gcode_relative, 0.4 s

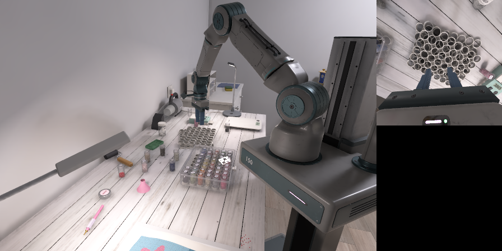R 129 -537 856, 0 1 -100, 0 -100 -1, 40. Base. Camera 612 454 1276, -36 -85 -37, -92 39 0

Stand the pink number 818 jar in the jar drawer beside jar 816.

G91 G1 X-25.5 Y-73.1 Z-0.6 A0.0 B-0.2 C16.6 S40.1
